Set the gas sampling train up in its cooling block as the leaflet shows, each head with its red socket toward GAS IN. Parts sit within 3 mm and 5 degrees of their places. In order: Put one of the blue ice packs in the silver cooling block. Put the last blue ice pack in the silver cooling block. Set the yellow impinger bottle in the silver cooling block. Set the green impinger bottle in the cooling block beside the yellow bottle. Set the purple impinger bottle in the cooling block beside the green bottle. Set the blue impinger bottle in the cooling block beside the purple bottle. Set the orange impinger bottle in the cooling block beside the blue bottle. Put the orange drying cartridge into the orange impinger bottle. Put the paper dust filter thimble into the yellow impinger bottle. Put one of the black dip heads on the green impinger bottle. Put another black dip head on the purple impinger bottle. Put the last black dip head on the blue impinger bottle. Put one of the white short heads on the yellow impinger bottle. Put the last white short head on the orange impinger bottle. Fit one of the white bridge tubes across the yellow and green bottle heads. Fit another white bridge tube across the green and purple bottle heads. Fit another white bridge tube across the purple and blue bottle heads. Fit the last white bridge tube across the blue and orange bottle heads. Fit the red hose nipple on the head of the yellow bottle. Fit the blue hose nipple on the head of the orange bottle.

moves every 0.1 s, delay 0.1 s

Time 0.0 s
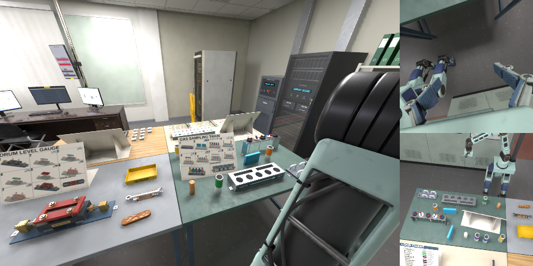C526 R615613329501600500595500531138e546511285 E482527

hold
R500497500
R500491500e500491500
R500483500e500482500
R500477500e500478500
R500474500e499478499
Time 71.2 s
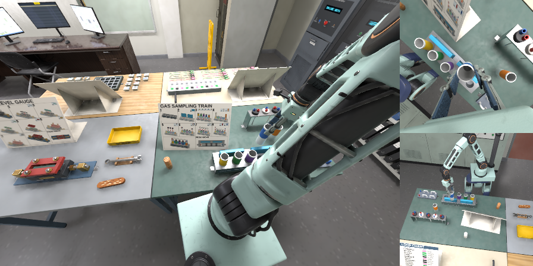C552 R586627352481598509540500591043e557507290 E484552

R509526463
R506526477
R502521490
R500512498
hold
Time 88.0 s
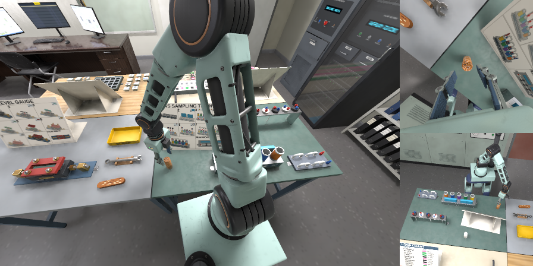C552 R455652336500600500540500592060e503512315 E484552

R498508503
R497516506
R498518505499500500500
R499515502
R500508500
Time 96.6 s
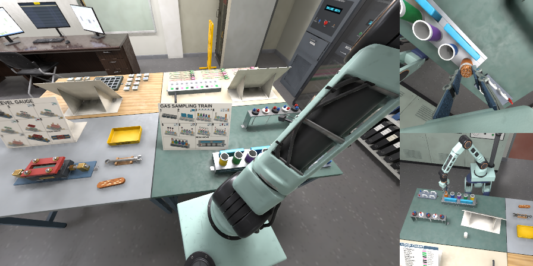C552 R606647346500600500540500592036e564514302 E484552

R500499500500500500500
hold
R500500500
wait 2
R500491500
R499481502500500500516
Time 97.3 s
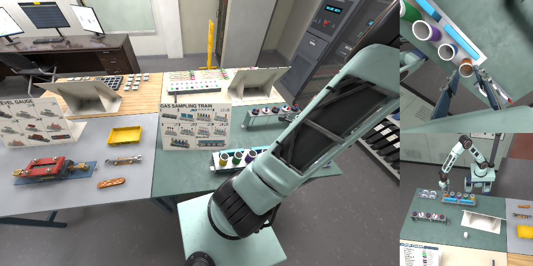C552 R605645346500600499540500592044e563513301 E484552

R494476510
R488479520
R481489532
R476498540
R474503545
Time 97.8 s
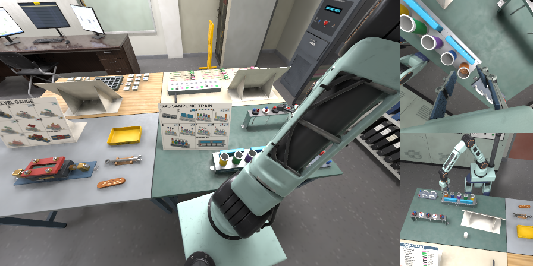C552 R597637359500600499540500592060e557512304 E484552

R474504545
R473504544
R473504544
R474503544
R474503544
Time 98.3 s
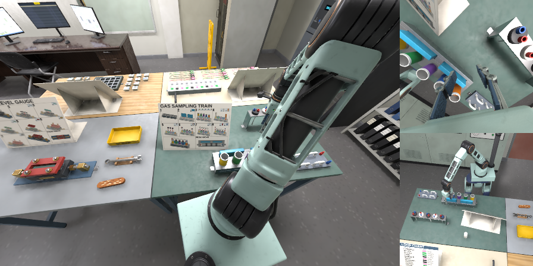C552 R584639381500600499540501592060e555518318 E484552

R473504545
R473504545
R473504544
R472504543
R470504542
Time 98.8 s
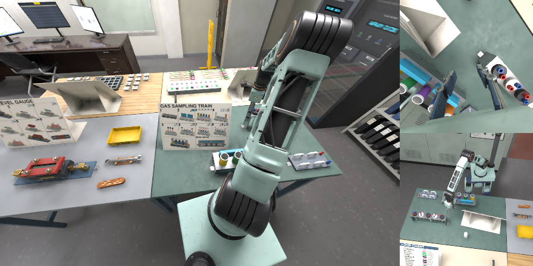C552 R569641406500600499540501592060e550529334 E484552

R468504541
R467504539
R464504537
R462505535
R461505533
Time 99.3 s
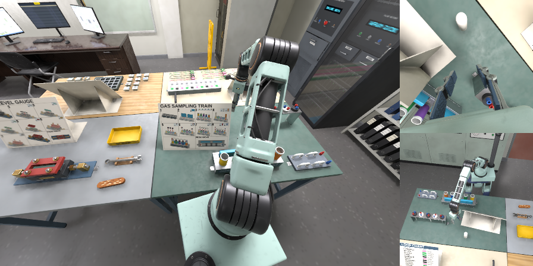C552 R550643427500600499540501592060e541543347 E484552

R458505531
R458505527
R459508524
R464512520
R477517512
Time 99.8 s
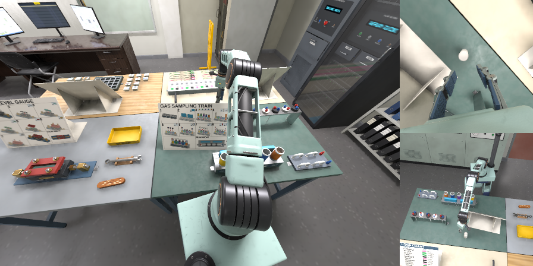C552 R526647443501600499540500592060e528561357 E484552

R490518505
R498511502
hold
R500500500
hold
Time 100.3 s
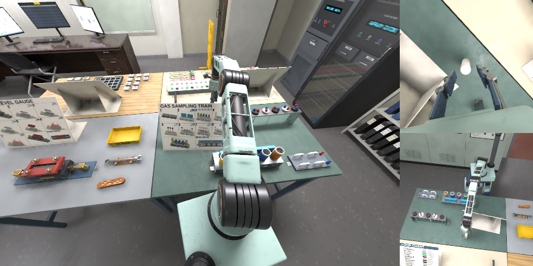C552 R523652445500600500540500592060e527565359 E484552

hold
R501509498
R501517496
R501518497
R501514499
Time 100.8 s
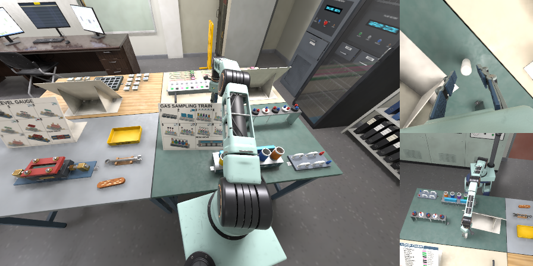C552 R524658443500600500540500592060e527566359 E484552

R500508499
R500503500
hold
R500500500500500500460
R500500500500500500460
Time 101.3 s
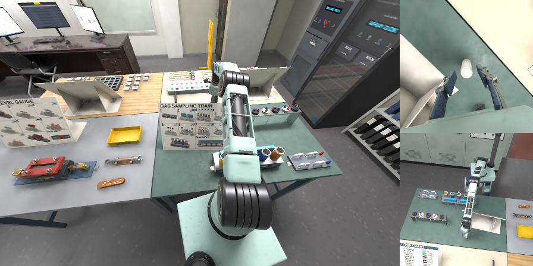C552 R524660443500600500540500592060e527567359 E484552

R500500500500500500460
R500500500500500500465
hold
hold
hold
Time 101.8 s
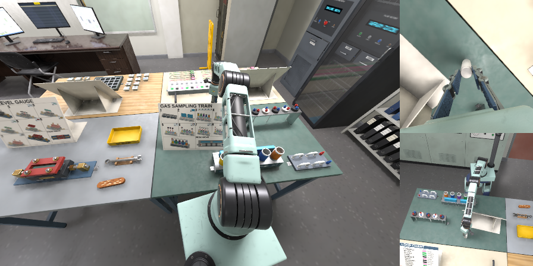C552 R524660443500600500540500592033e527566359 E484552

hold
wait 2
R500490500
R499478500
R497463498
R494453496
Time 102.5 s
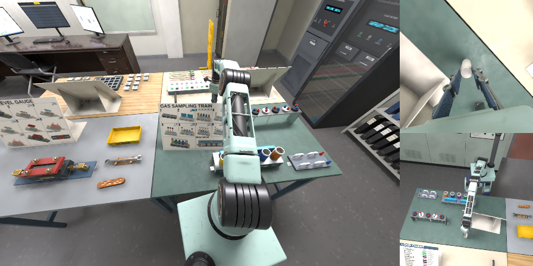C552 R523651443500600500540500592033e527561357 E484552

R490447494
R486450490
R482453487
R478454485
R473457483
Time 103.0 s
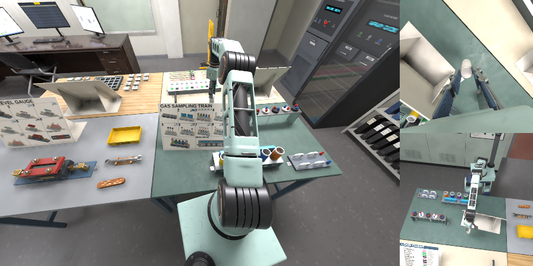C552 R515624437500600500540499592033e523545350 E484552

R471459481
R468461479
R468464478
R467466478
R467466478
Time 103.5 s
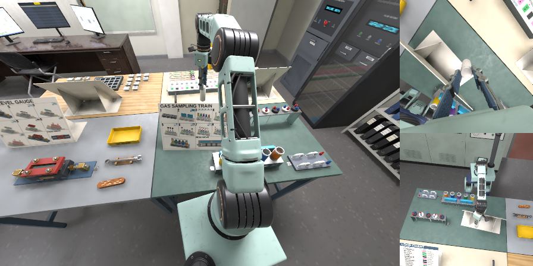C552 R498603426500600500540499592033e517530340 E484552

R465467476
R465470474499499500500
R464472471
R464475469
R464480467
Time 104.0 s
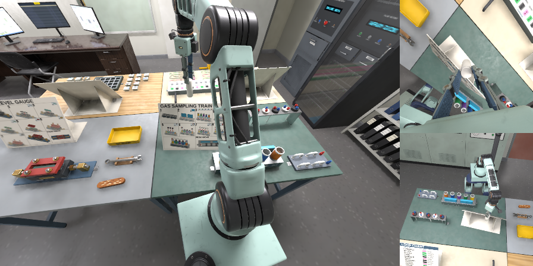C552 R480588412501600500540500592033e510521329 E484552

R463485465
R463491462
R464496461
R466501460
R467505459
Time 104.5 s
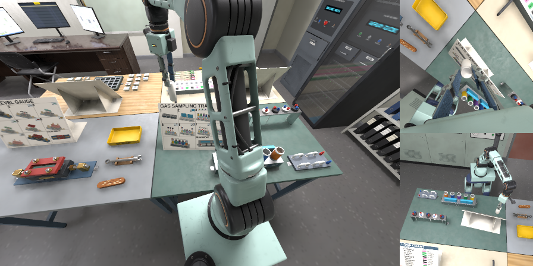C552 R460582392500600500540500592033e505512316 E484552

R469510459
R469515458499500500500
R471519458
R473521460
R475523460
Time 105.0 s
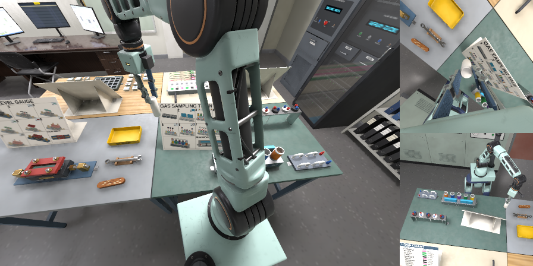C552 R444590369501600500540500592033e503508306 E484552

R475525460
R476528462
R478532466
R483538473
R488543480
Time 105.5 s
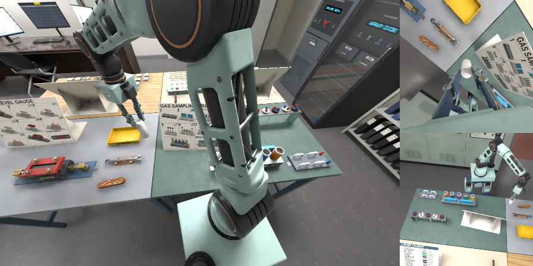C552 R430608347501600500540500592033e498508302 E484552

R494536489
R498526496
R499513499
R500504500500500500500
hold
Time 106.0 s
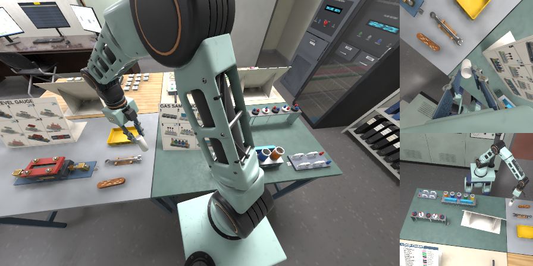C552 R428621344500600499540501592033e494510305 E484552

hold
hold
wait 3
B499497500
B497493500
B496490500
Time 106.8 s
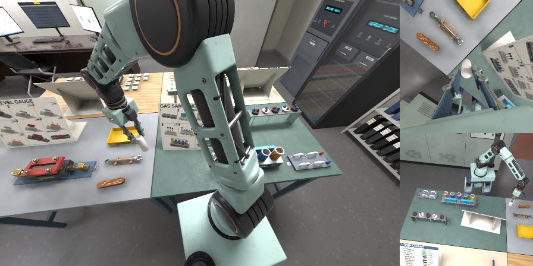C552 R428620344501600499540500592033e495510305 E484552

B495487500
B494484500
B492480499
B491477499
B491475500
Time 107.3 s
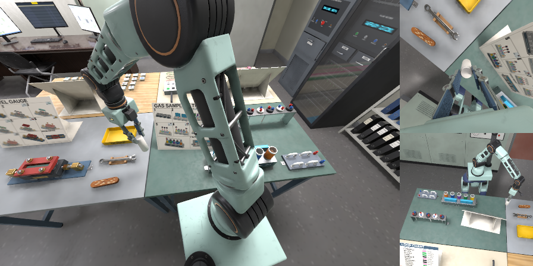C552 R428620344501600499540500592033e493510305 E484552

B490473500
B489471499
B488468499
B487466499
B486465500
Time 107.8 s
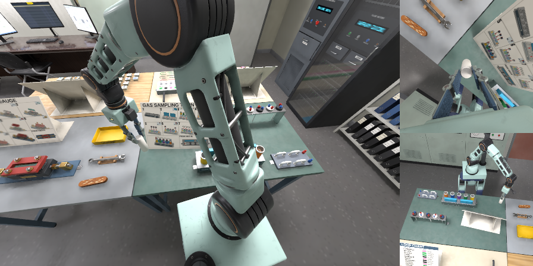C552 R428620344501600499540500592033e494510305 E484552

B486464500
B486463499
B486461499
B485461499
B485461499
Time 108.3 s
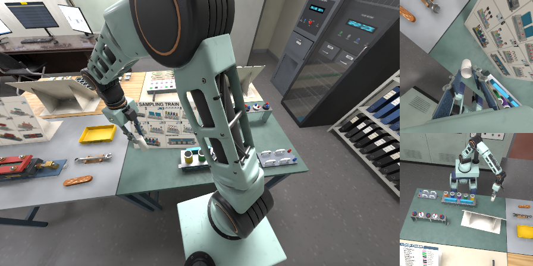C552 R428620344501600499540501592033e494510305 E484552

B485461499
B486463500
B486464500
B487464499
B487465499
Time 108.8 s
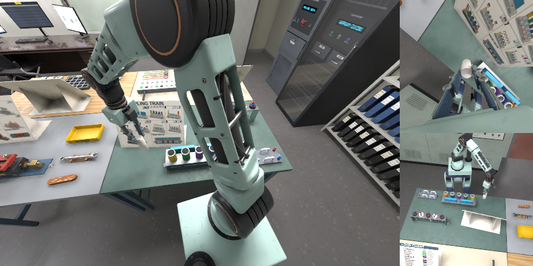C552 R428620344501600499540500592033e495510305 E484552

B487467500
B488469500
B489471499
B490474499
B491476500
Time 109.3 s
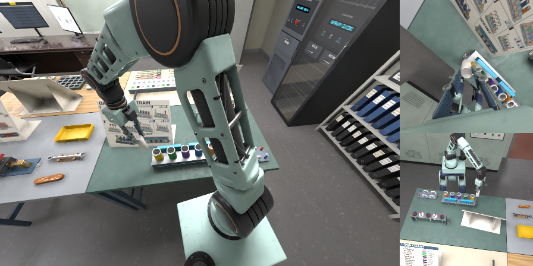C552 R428620344500600499540501592033e494510305 E484552

B492479500
B494482500
B495485499
B495488500
B496492500
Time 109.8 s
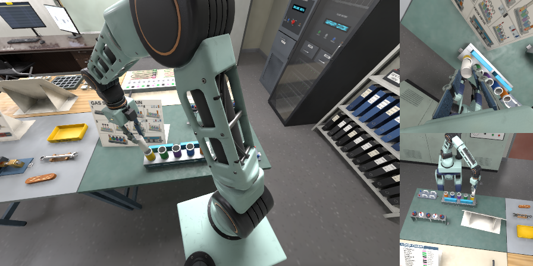C552 R428620344500600499540501592033e494510305 E484552

B498495500
hold
hold
hold
hold
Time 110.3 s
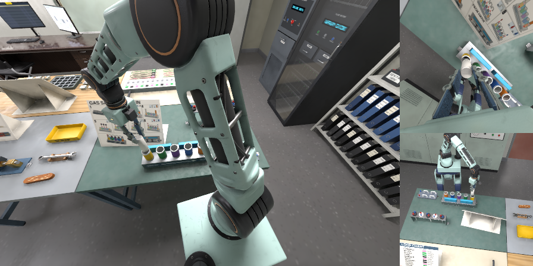C552 R428620344501600499540500592033e494510305 E484552

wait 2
R499502500
R498505500
R498506500
R498505500501500501500
R499505500
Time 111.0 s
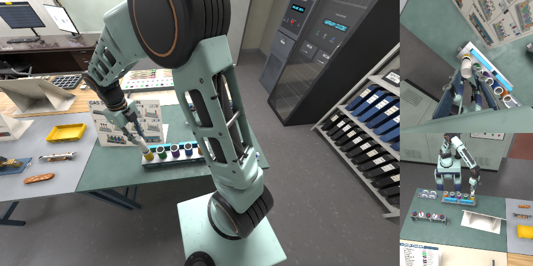C552 R427623344500600500539500592033e494511305 E484552

R499505500
R499506500
R499506500
R500506500
R500505500
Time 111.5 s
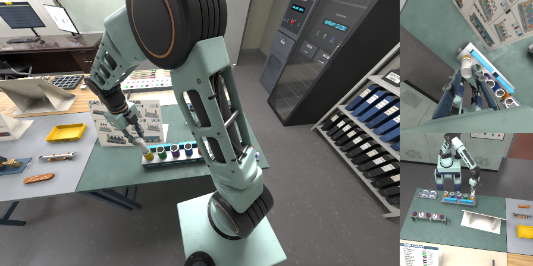C552 R427626344500600500540500592033e493512306 E484552

R500505500
R500504500
hold
hold
R500501500
R500508500
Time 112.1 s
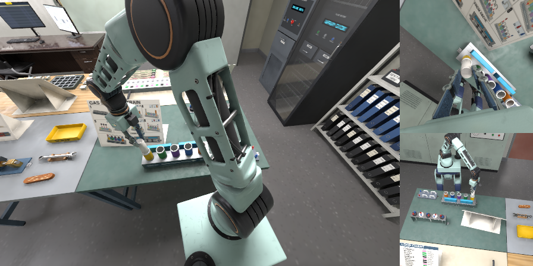C552 R427627344500600500540500592033e492512307 E484552

R500516500
R500522500
R500526500
R500527500
R500526500
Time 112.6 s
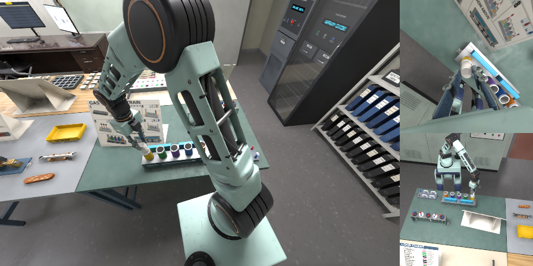C552 R427638344500600500539500592033e488516311 E484552

R500523500
R500518499
R500510499
R500503500
hold
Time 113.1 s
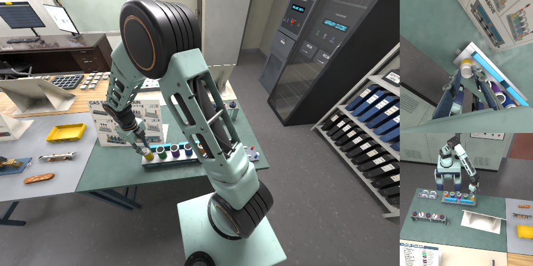C552 R427648344500600500539500592033e485519314 E484552

hold
R500500500500500500511
hold
hold
hold
hold
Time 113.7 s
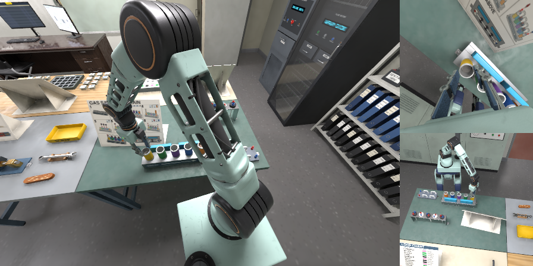C552 R427648344500600500539500592044e485519314 E484552

hold
R500489500
R502479502500500500515
R508475511
R516476523
R524484534
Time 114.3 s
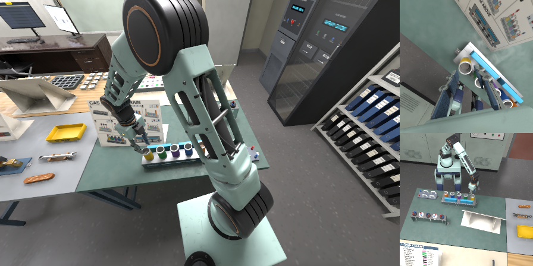C552 R430638349500600500540500592059e490515312 E484552

R529493541
R531497544
R532497545
R532497544
R532497545
